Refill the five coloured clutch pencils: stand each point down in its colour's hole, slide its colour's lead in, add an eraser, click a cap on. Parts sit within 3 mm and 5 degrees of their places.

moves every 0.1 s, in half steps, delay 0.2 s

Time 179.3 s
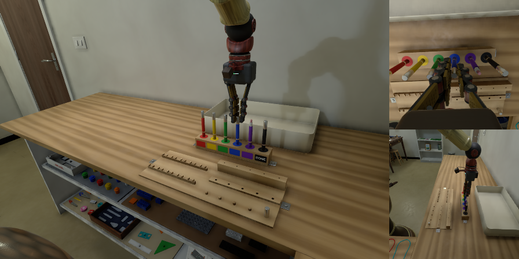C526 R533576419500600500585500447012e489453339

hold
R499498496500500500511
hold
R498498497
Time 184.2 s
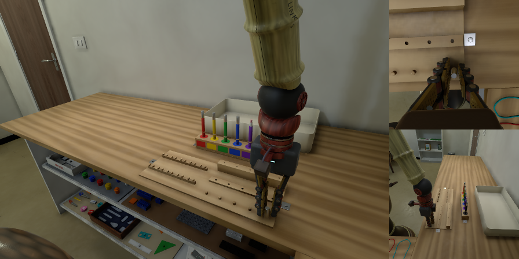C526 R539606347499600500585501447013e502444311

hold
hold
R497488499
R497472499
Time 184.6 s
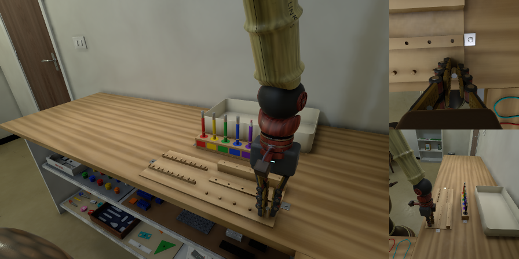C526 R539606347499600500585501447012e502444311

R497446499
R497422499
R499408513
R500406539
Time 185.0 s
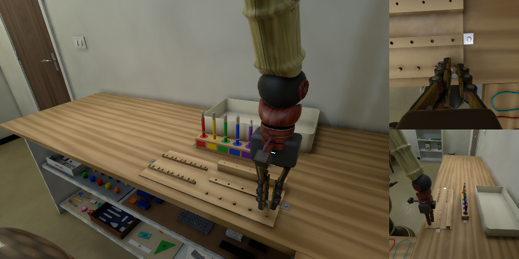C526 R538598347499600500585501447012e500440310

R504416568
R503430593
R505440606500500500500
R505444609
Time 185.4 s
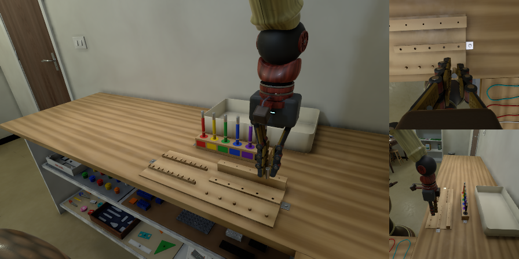C526 R539580357500600500585500447012e494430307

R505446609
R505448609
R504456611
R504466611
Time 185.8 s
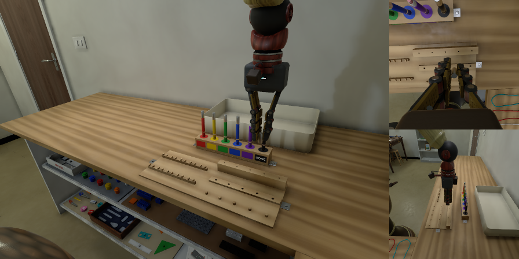C526 R541569380499600499585500447012e491431315

R504480604
R505490591
R502496569
R501496548
